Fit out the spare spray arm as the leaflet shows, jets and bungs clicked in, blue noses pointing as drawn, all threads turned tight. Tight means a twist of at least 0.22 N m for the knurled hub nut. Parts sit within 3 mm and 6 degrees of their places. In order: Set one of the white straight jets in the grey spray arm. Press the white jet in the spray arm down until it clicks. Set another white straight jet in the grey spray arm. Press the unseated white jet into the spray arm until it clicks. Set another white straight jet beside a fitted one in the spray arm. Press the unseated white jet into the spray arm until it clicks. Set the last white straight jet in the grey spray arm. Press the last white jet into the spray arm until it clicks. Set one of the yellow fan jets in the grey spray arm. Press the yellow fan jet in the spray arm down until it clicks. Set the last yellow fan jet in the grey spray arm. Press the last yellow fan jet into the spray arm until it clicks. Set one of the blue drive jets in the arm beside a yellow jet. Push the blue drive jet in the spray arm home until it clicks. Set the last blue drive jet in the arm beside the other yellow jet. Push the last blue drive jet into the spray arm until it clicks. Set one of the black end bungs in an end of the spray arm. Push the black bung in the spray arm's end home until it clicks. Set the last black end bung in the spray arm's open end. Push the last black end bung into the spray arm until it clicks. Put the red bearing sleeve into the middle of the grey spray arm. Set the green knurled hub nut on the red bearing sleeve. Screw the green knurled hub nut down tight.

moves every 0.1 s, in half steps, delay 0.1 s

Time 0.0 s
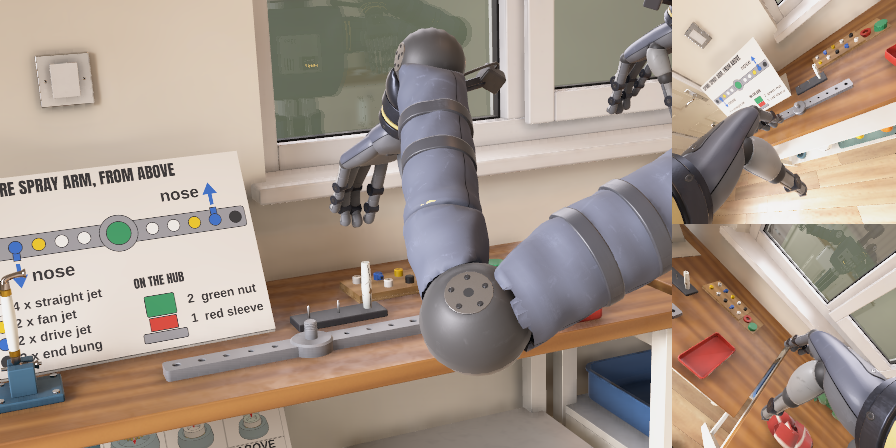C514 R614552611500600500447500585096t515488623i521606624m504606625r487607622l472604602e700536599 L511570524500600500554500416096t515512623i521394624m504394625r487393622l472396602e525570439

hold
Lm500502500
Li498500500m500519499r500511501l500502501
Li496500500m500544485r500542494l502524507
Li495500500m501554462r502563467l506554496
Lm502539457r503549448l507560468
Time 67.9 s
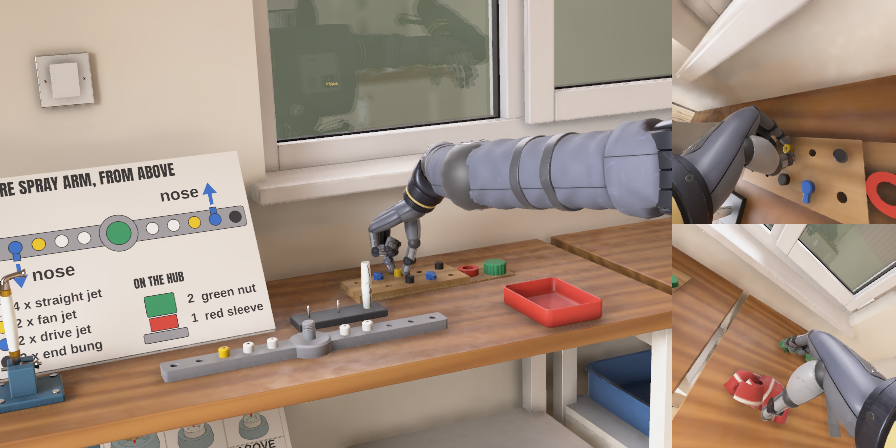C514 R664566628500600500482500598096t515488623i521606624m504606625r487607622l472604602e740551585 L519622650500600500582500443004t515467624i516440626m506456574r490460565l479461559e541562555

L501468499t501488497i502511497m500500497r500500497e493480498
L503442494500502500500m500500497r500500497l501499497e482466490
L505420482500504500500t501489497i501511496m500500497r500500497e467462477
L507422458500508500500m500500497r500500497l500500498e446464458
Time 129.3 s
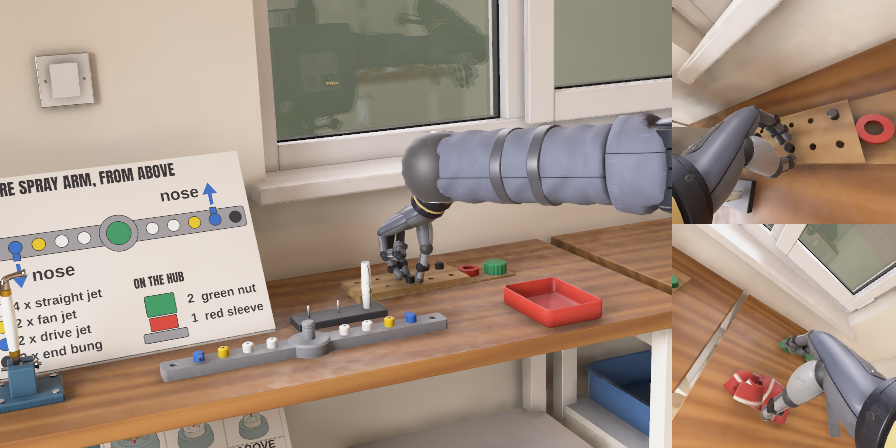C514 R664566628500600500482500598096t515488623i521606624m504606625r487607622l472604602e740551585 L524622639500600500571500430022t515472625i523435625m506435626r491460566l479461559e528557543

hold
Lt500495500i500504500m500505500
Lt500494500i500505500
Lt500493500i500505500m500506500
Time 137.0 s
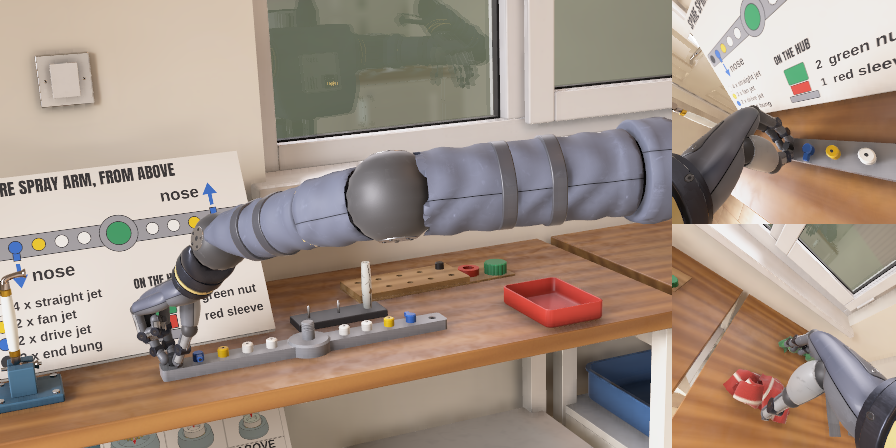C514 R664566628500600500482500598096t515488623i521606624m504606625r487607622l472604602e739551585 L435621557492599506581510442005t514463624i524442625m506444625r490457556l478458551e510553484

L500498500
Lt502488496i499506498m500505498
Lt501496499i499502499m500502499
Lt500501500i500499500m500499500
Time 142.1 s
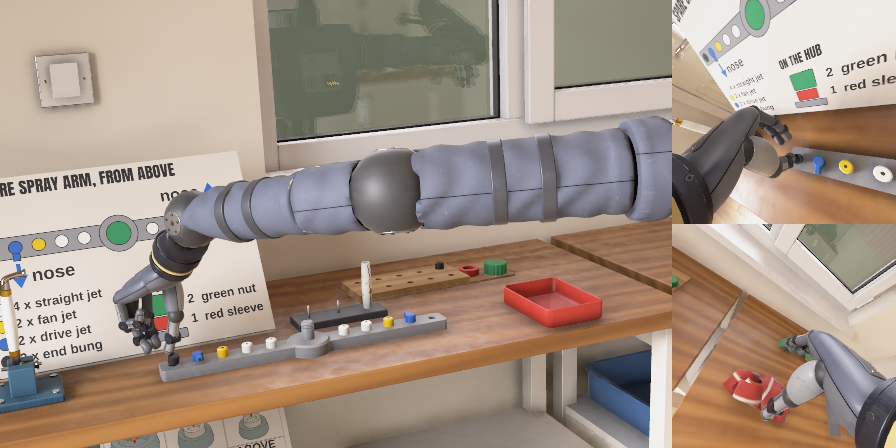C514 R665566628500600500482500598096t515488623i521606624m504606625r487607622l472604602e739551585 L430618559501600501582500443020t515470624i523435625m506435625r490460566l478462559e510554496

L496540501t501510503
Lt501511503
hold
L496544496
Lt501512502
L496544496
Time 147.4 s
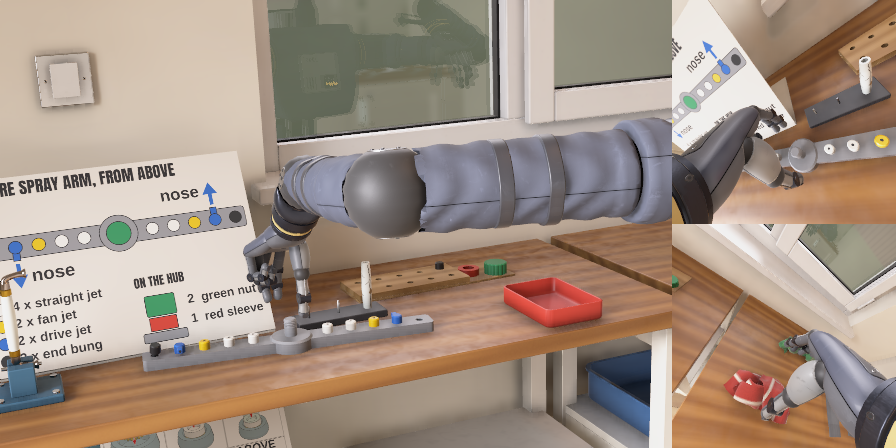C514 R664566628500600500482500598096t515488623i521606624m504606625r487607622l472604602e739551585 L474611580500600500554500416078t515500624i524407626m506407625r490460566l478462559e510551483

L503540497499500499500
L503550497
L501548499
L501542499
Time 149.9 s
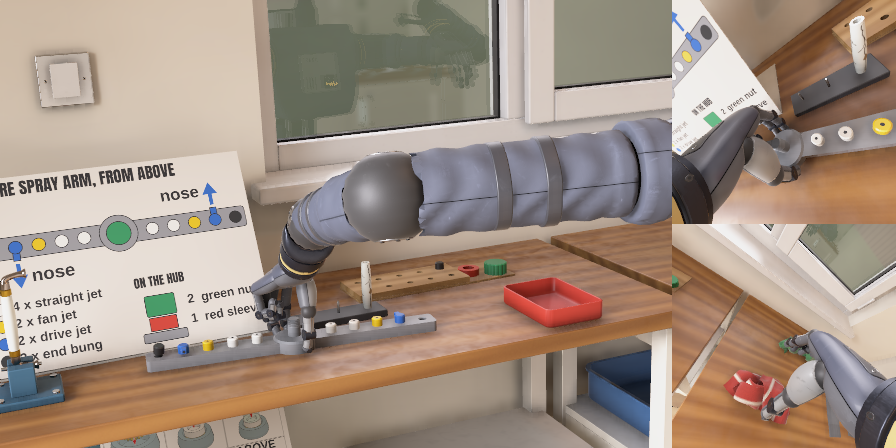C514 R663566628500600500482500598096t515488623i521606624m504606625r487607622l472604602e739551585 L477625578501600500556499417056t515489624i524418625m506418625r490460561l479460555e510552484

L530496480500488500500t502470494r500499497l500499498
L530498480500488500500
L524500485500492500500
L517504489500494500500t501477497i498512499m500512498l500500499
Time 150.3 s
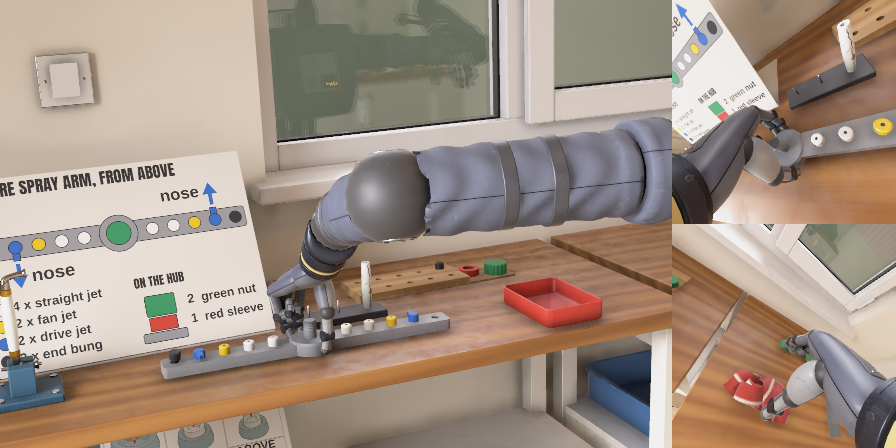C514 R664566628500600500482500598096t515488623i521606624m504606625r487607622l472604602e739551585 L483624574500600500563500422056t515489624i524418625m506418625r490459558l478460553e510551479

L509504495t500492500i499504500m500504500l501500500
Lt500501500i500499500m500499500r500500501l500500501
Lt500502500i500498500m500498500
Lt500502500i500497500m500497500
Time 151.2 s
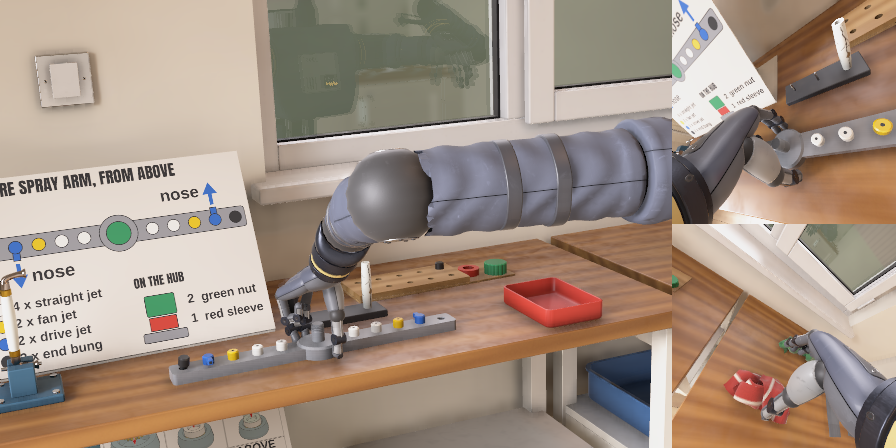C514 R664566628500600500482500598096t515488623i521606624m504606625r487607622l472604602e739551585 L485625572500600500565500424071t515496624i524410626m507411625r490459561l479460555e510551478

Lr500500502
Lt500499500r500500502l500500502
Lr500500502
hold
hold
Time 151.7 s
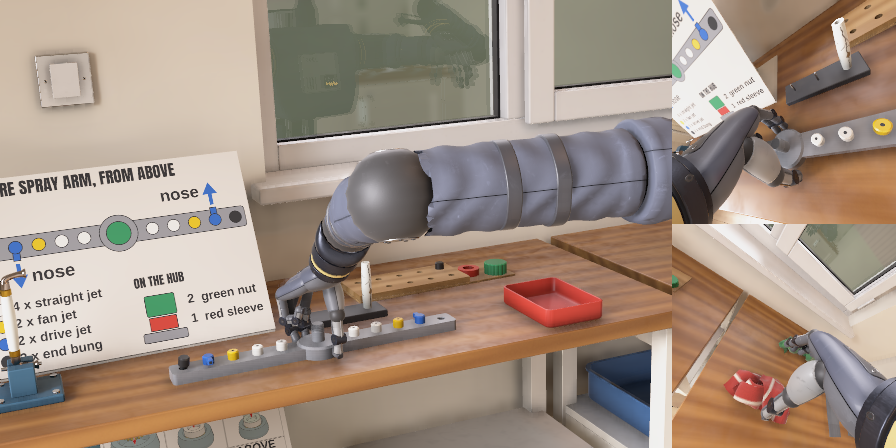C514 R664566628500600500482500598096t515488623i521606624m504606625r487607622l472604602e739551585 L485625572500600500565500424070t515496624i524411625m507411625r490460565l478461559e510551478

L501476499
L499452499
L492434497500496500500
L480430491500490500500
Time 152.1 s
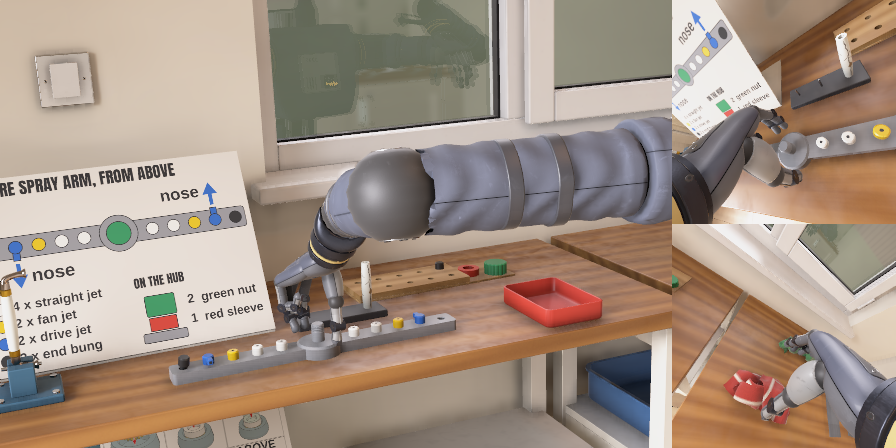C514 R664566628500600500482500598096t515488623i521606624m504606625r487607622l472604602e739551585 L485618572500600500565500424070t515496624i524411626m507411625r490460566l478461559e511550476

L455448482500478500500
L430472473500468500500t500496500i500504500m500504500
L417490468500464500500t500488500i500512500m500512500
L415496468500462500500i500512500m500512500
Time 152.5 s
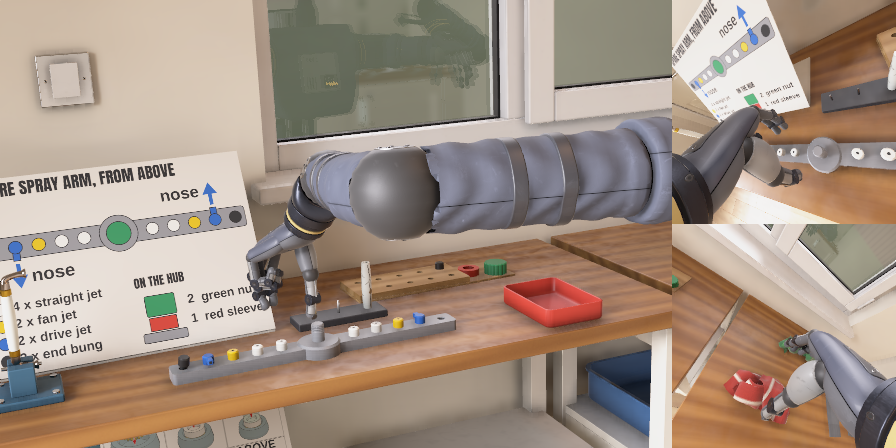C514 R664566628500600500482500598096t515488623i521606624m504606625r487607622l472604602e739551585 L473608567501600500578500438065t515494624i524413626m507413625r490460566l478461559e511549474

L416498467500462500500t500489500i500512500m500512500
L416502467499462501500t500490500i500512500m500512500
L420506468499464501500t500491500i500511500m500511500
L426510471499466501500t500491500i499506500m500506500
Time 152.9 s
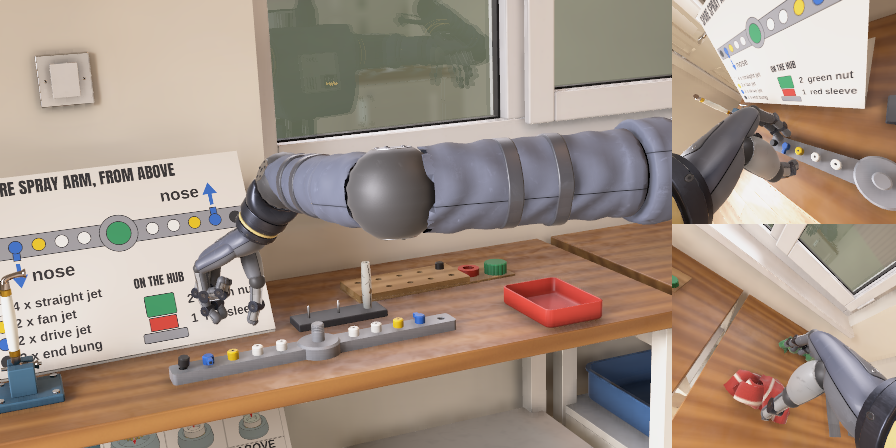C514 R664566628500600500482500598096t515488623i521606624m504606625r487607622l472604602e739551585 L455608560501600500593499463034t515479625i524430626m507430626r490460566l478461559e510550477

L437512477500472500500t500498499i499503499m500502499
L450514482501478501500t501493499i499505499m500504499r500500499l501500499
L464514485500482503500t500499500i500501500m500501500r500500501l501500500
L475512488499486501500t500495499i500502500m500503499r500500499l500500499
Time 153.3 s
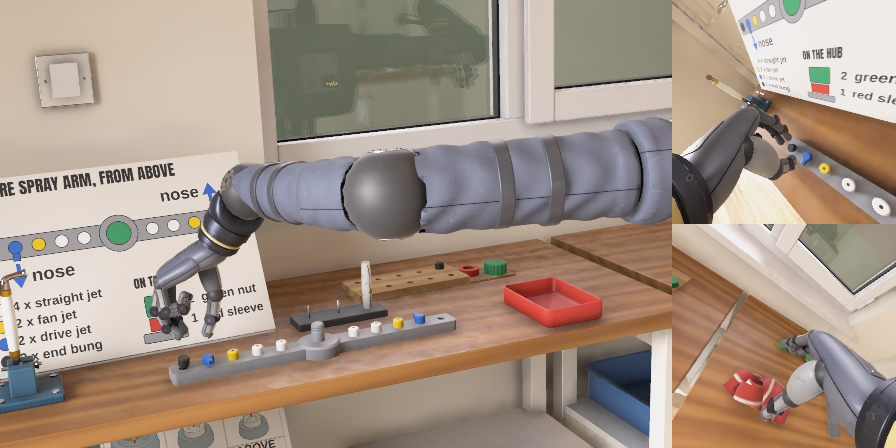C514 R664566628500600500482500598096t515488623i521606624m504606625r487607622l472604602e739551585 L442611555501600500598499482021t515472624i523437625m506436625r490460565l479461559e510551482

L485512495500492500500t499500500i501498500m500499500r500500501l500500501
L492512497
Lm500498501
L500502500
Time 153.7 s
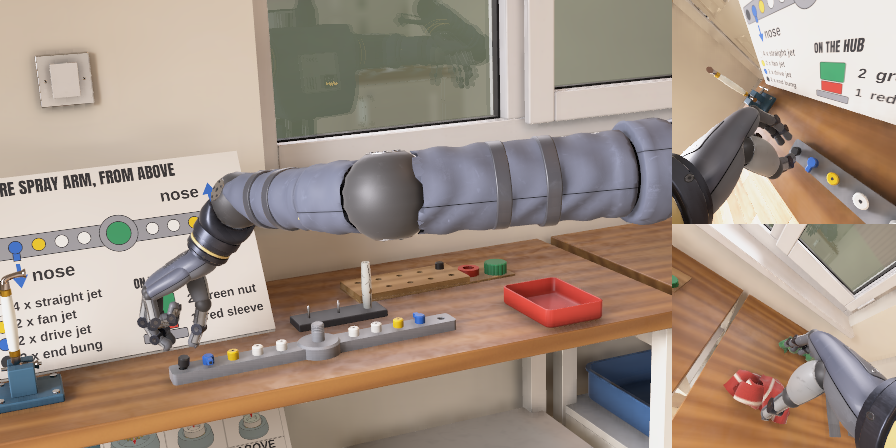C514 R664566628500600500482500598096t515488623i521606624m504606625r487607622l472604602e739551585 L439614554501600500599499487021t515471624i524435625m507435625r490460566l479461560e509552485

hold
hold
L490502501499498501500
L482506501
L477508502
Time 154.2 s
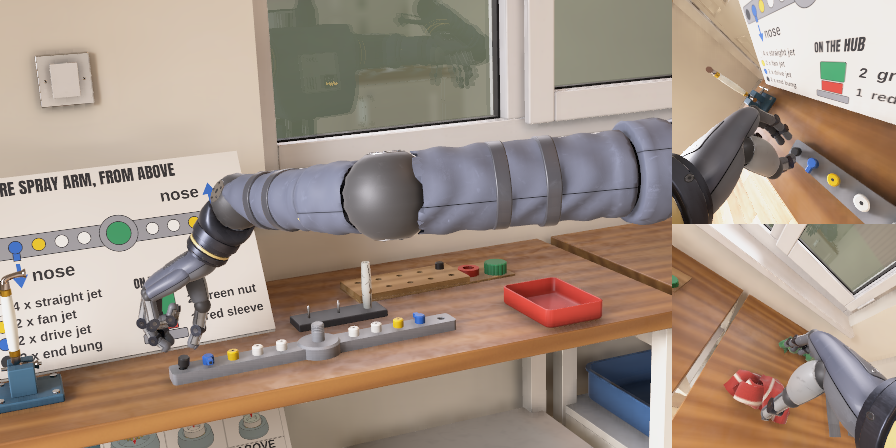C514 R664566628500600500482500598096t515488623i521606624m504606625r487607622l472604602e739551585 L438614554500600500599500488021t515471624i524435625m507435625r490460566l479461560e509552486

L476508501
L486508500
L496508498
L500508500
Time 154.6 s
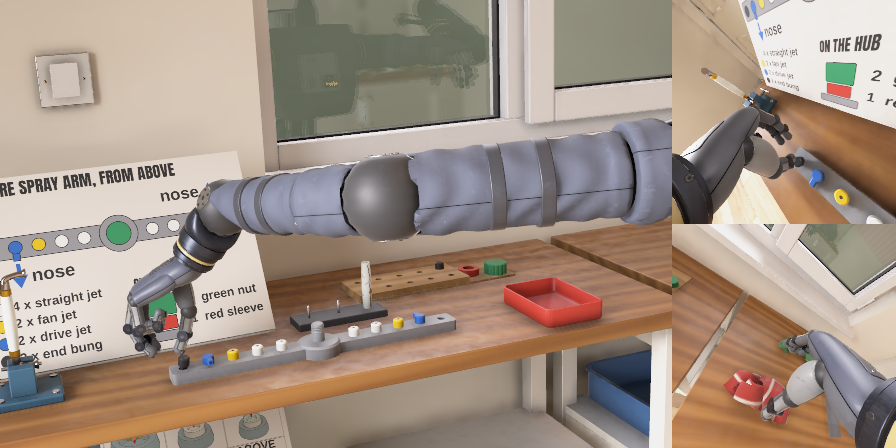C514 R664566628500600500482500598096t515488623i521606624m504606625r487607622l472604602e739551585 L433616554500600499599500488021t515471624i524435625m506435625r490460566l479461560e509554490

L500510500
L499514501
L499516501t501501501
hold
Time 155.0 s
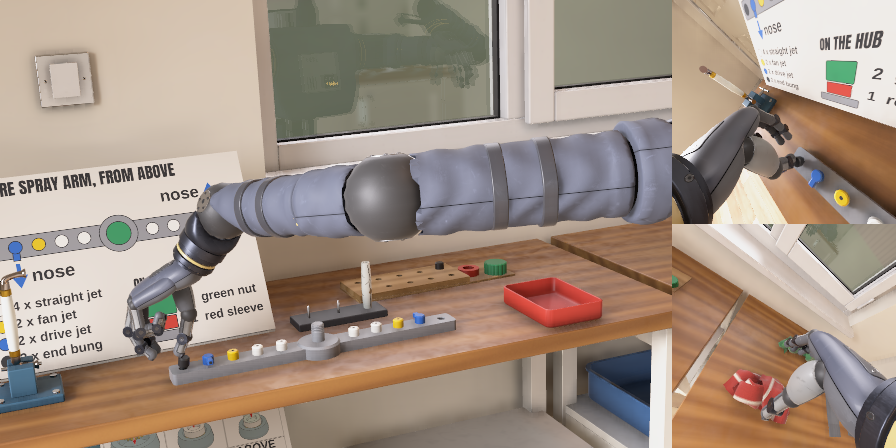C514 R664566628500600500482500598096t515488623i521606624m504606625r487607622l472604602e739551585 L433617554500600500599500488021t514471624i524435625m506435625r490460566l479461560e509554491

hold
Lt502502501
L497508500
L499494501
L499484501t502502501
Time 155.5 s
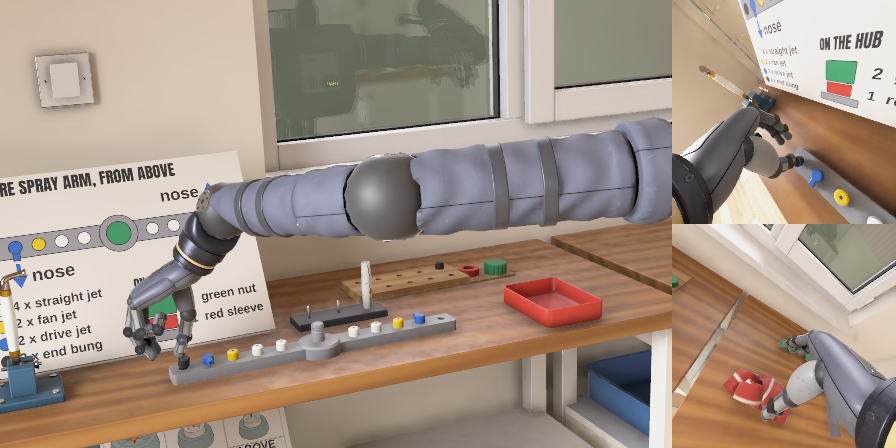C514 R664566628500600500482500598096t515488623i521606624m504606625r487607622l472604602e739551585 L433617554500600500599500488021t514471624i524435625m506435625r490460566l479461560e509554491

L500484500t501501500
L503488497t499499500
hold
hold
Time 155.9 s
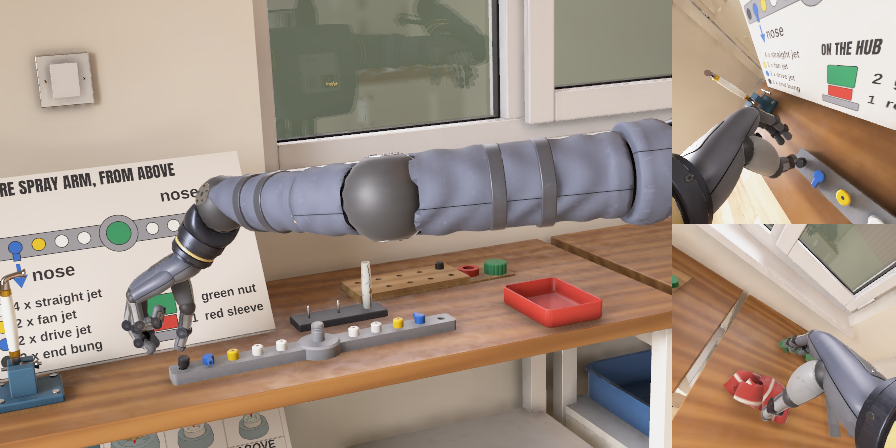C514 R664566628500600500482500598096t515488623i521606624m504606625r487607622l472604602e739551585 L433614554500600499599500488023t516473625i524435625m506435625r490460566l479461560e509554490

hold
L500500500
hold
L500502500
L501504501503500500500
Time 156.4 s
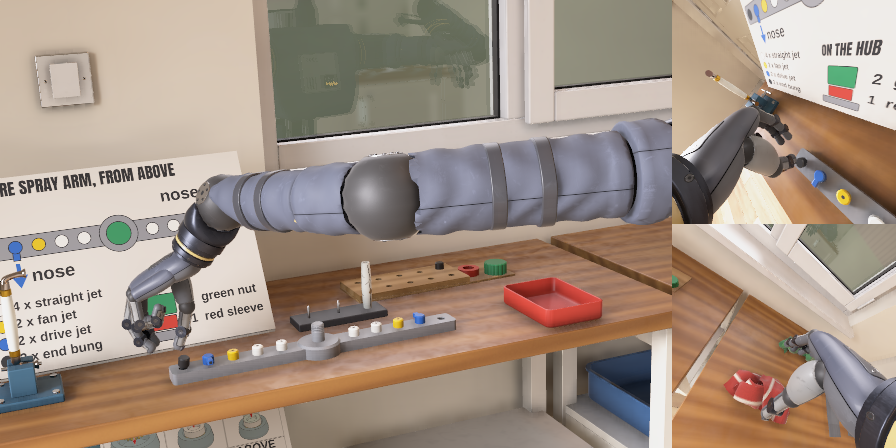C514 R664566628500600500482500598096t515488623i521606624m504606625r487607622l472604602e739551585 L433614554500600499599500488022t515472625i524435625m506435625r490460566l479461560e509554490

L511500500
L520494498
L524494499
L521498502
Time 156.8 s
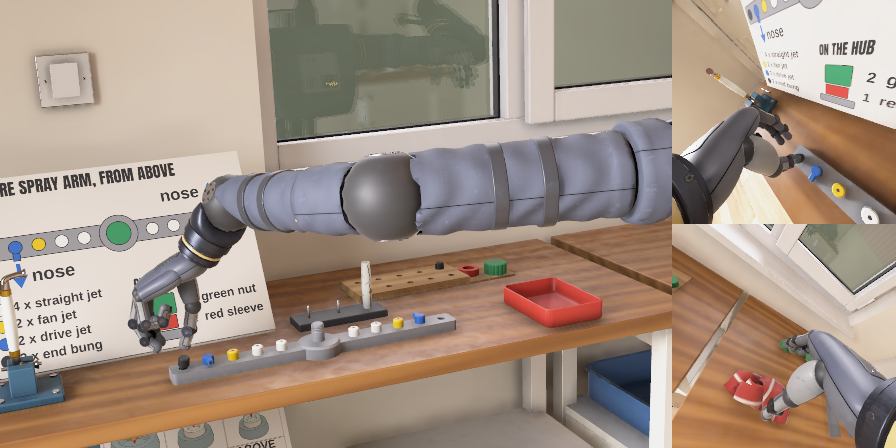C514 R664566628500600500482500598096t515488623i521606624m504606625r487607622l472604602e739551585 L436614554500600501599500488022t515472625i524435625m506435625r490460566l479461560e509553487

L513500502
hold
hold
hold
hold
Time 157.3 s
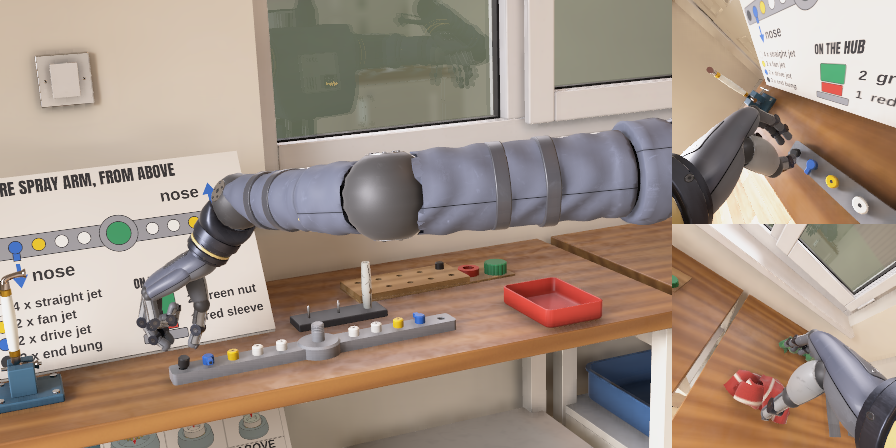C514 R664566628500600500482500598096t515488623i521606624m504606625r487607622l472604602e739551585 L438614554500600501599500488022t515472625i524435625m507435625r490460566l479461560e509552486

L504514496
L509528495497500500500
L506530494
L503524500
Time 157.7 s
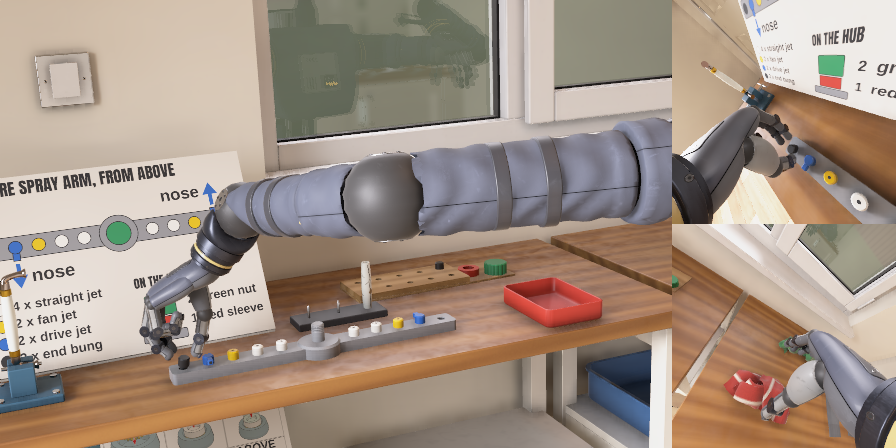C514 R664566628500600500482500598096t515488623i521606624m504606625r487607622l472604602e739551585 L439618553500600499599500488022t515472625i524435625m506435625r490460566l479461560e509553485

L500514500
hold
hold
Lt500494500i500503501m500504500
Lt500493500i500504501m500505500
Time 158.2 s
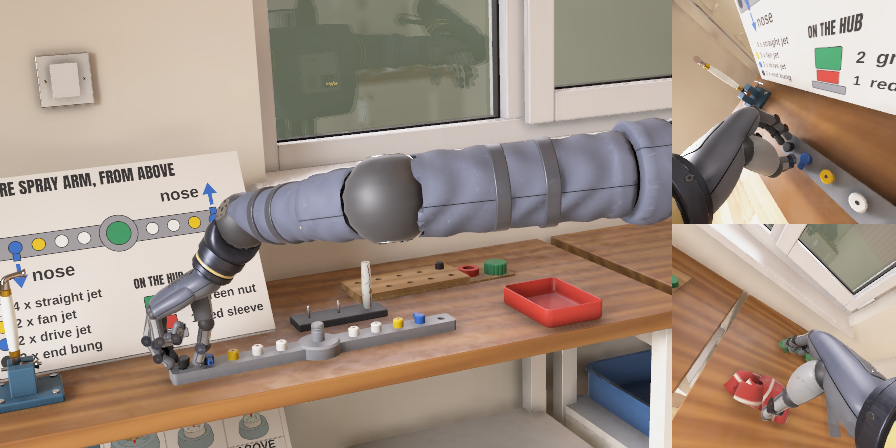C514 R664566628500600500482500598096t515488623i521606624m504606625r487607622l472604602e739551585 L439620553500600499599500488022t515471625i524435625m506435625r490460566l479461560e509553486

Lt500493499i500505500m500505500
Lt500494500i500507500m500505500
Lt500499500i500505500m500505500
Lt500498499i499503499m500501499
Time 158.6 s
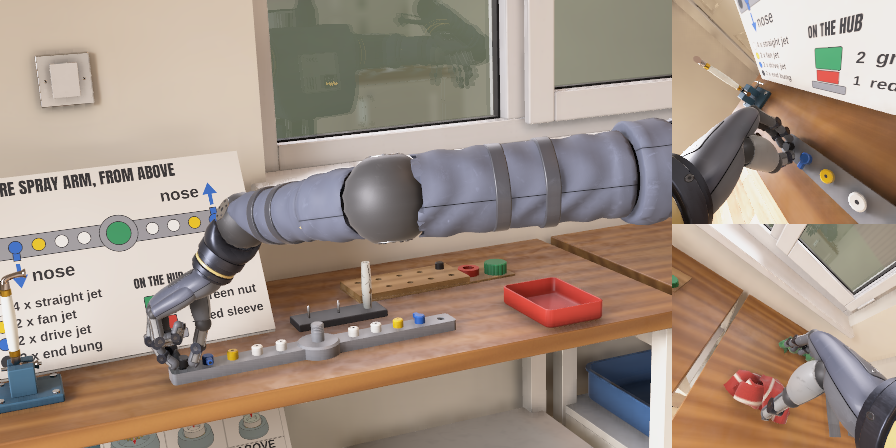C514 R664566628500600500482500598096t515488623i521606624m504606625r487607622l472604602e739551585 L439620553500600499599500488010t515466625i525440626m507441626r490460566l479461560e509553486

Lt501488496i498505498m499504498r500500499l500500499
Lt502478492i498509496m499507496r500500497l500500497
Lt503473489i498513495m499510495l501500497
L500504500t504476490m500510495r500500497
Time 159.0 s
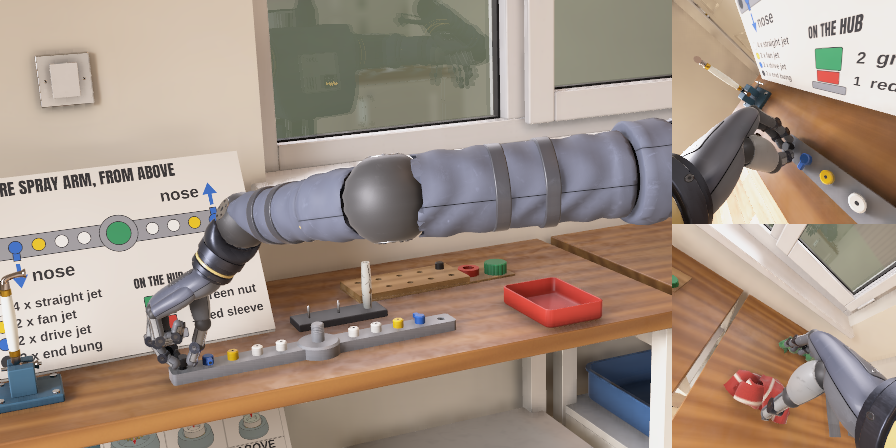C514 R664566628500600500482500598096t515488623i521606624m504606625r487607622l472604602e739551585 L439620553500600499599500488006t514463624i524440626m506442625r490460564l479461558e509553486

L500508500i497514495r500500497l501499497
L499510501m500510495r500500497
L499514501t503478491r500500497l500500498
Lr500500497l500500498
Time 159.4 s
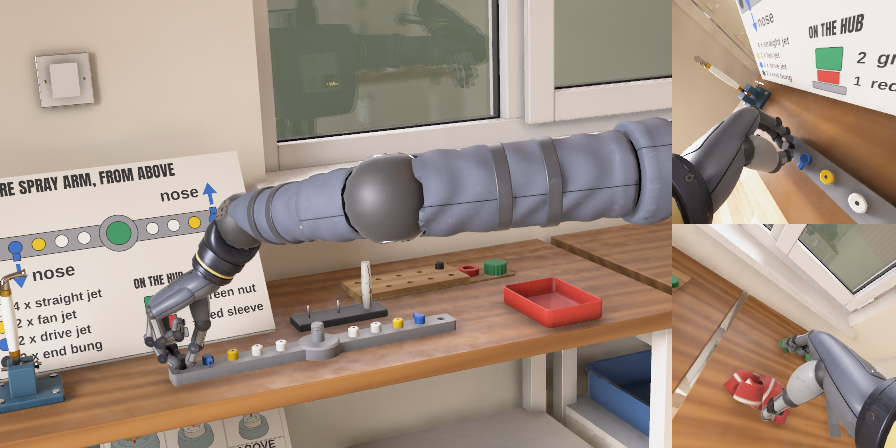C514 R664566628500600500482500598096t515488623i521606624m504606625r487607622l472604602e739551585 L439620553500600500599500488005t514462624i525441626m506443624r490460561l479460555e509553486

hold
Lt504478491m499510496r500499498l500499498
hold
hold
L496514501493502493500i496514495r499499499l500499499
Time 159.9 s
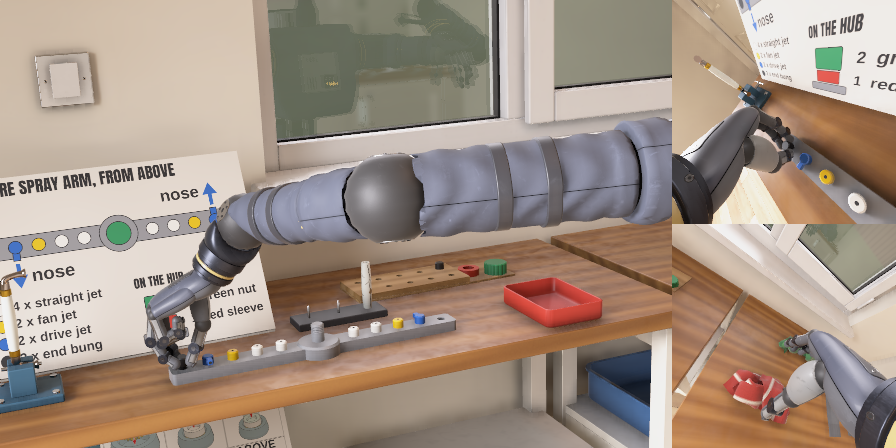C514 R664566628500600500482500598096t515488623i521606624m504606625r487607622l472604602e739551585 L439621553499600500599500488005t514462624i525441626m506443625r491459558l479459552e509553486

L493518504490502487500
L493522507489500486500e499506545
L494524506488500487500m500509496r500499499
L496522504490500490500
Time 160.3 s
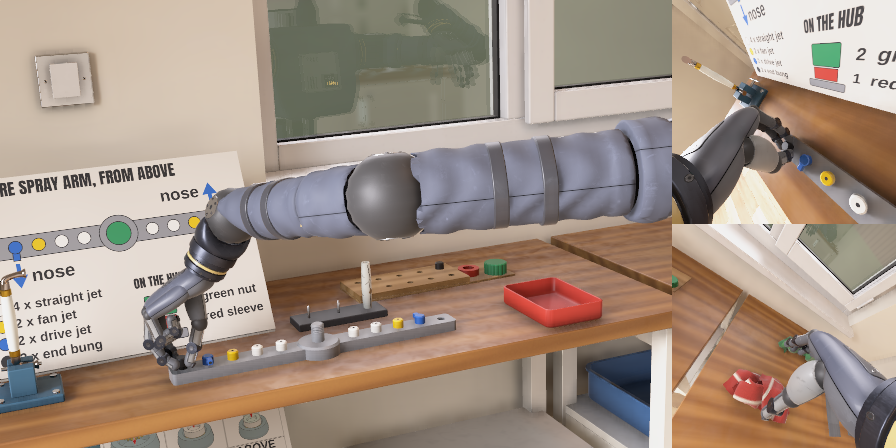C514 R664566628500600500482500598096t515488623i521606624m504606625r487607622l472604602e740551585 L439621554507600494599492488005t514463624i524441626m506444624r490458557l478458551e509554492

hold
hold
L500516500t504477491i498511496
L500510500t503480492i498510496m500507496
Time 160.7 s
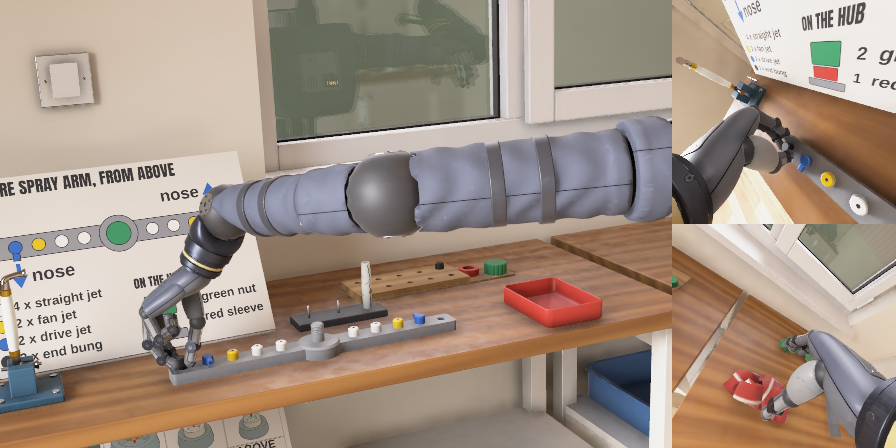C514 R664566628500600500482500598096t515488623i521606624m504606625r487607622l472604602e740551585 L438621554510599492599489488005t514463624i524442625m506444624r490457556l478458551e510555495

L500504500t503482493m500506497
L503498500t503483494i498509497
L503496500
Lt502488496i498507498m500505498
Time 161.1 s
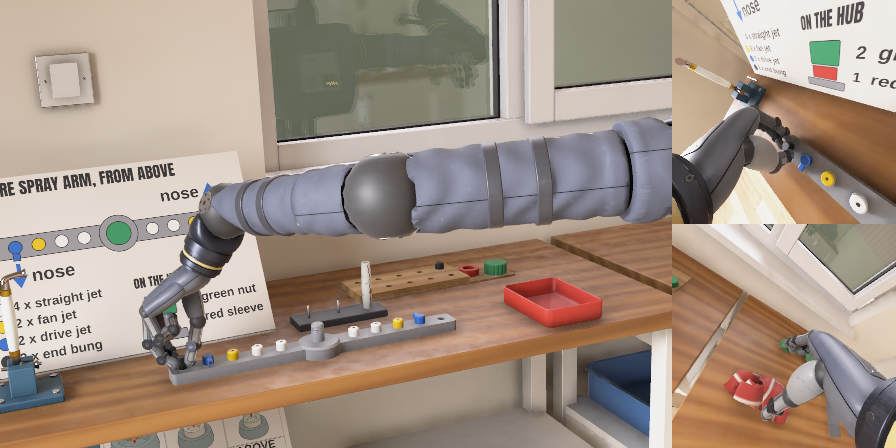C514 R664566628500600500482500598096t515488623i521606624m504606625r487607622l472604602e740551585 L439621554511599491599488488006t514463624i524441626m506443625r490457556l478458551e509554494

L500498500t500496499i499503499m500502499
Lt500501500i500500499m500499500
Lt500502500i500499500m500498500
Lt500503500i500498500m500497500
hold
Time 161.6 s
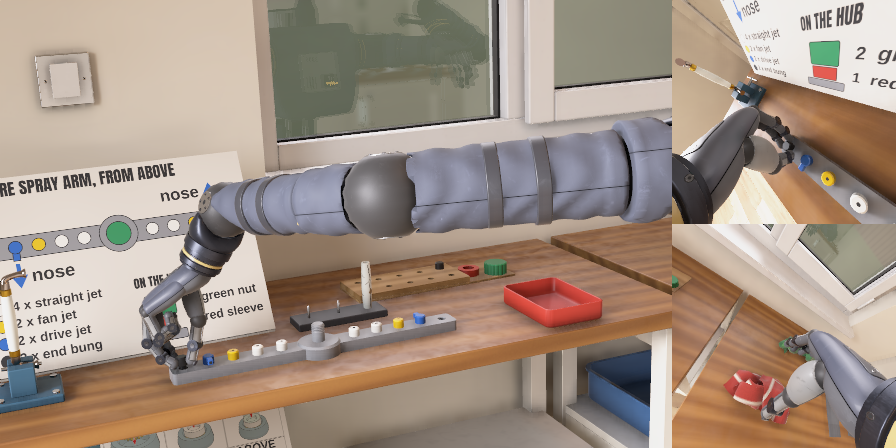C514 R664566628500600500482500598096t515488623i521606624m504606625r487607622l472604602e740551585 L439621554511599491599488488011t514465624i525438626m506441625r490457556l478458551e509554495

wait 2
L500498500t500504500i500497500m500497500r500500501l500500501
L500488500m500496500r500501502l500501501
L501478499501500501500t501504500r500502506l501502505
L500474497506500506500i499499499m500498500r500501504l500501503
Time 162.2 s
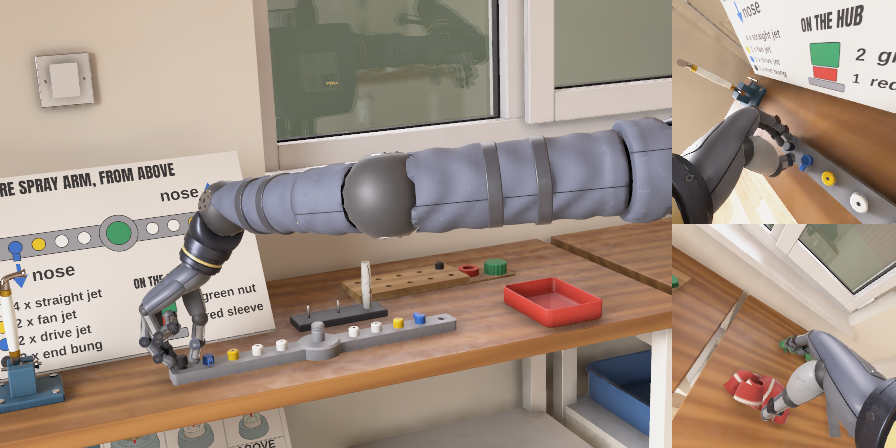C514 R664566628500600500482500598096t515488623i521606624m504606625r487607622l472604602e740551585 L439619554511599491599488488019t514470624i524435626m506437625r490458557l478459552e509554494

L500476497508500512500l500501502
L503484497510500513500r500500502l501502503
L504494499511500512500
L501500499507500507500r500500502
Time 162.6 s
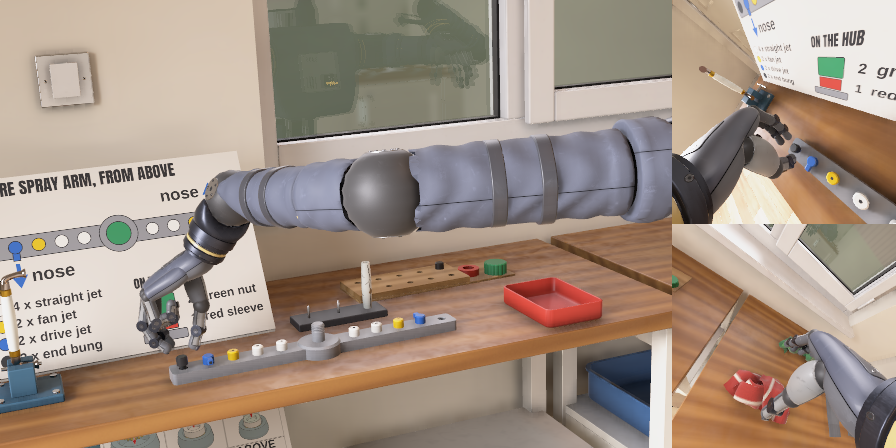C514 R664566628500600500482500598096t515488623i521606624m504606625r487607622l472604602e740551585 L439615554504600496599496488022t515472624i523434625m506435625r490459562l478461556e509552488

L500500500503500503500r500500502l500500501
Lr500500502
Lr500500502l500499501
hold
Ll500499501
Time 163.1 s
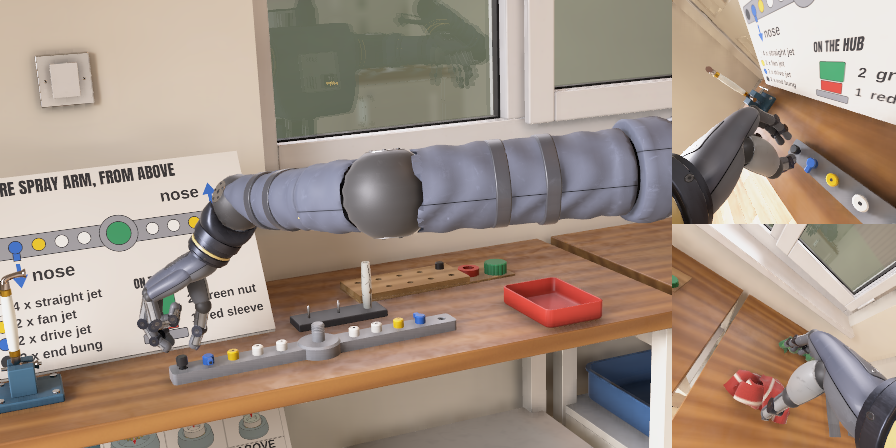C514 R664566628500600500482500598096t515488623i521606624m504606625r487607622l472604602e740551585 L439614554500600500599500487022t515472624i523434625m506435625r490459565l479461559e509552486

L499500499
L492502500
L482506501
L476508501
L476508501
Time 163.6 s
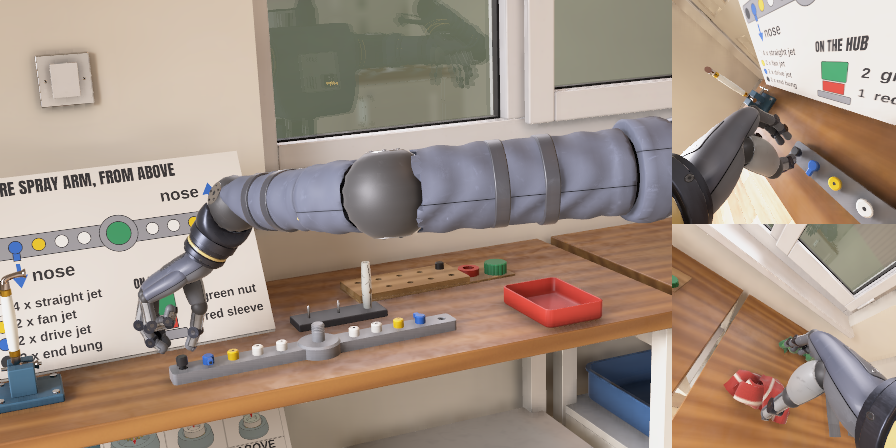C514 R664566628500600500482500598096t515488623i521606624m504606625r487607622l472604602e740551585 L437615554500600500599500487022t515472624i523434625m506435625r490459566l479461559e509552487

L484508501
L494506500
L501508499
L503510500
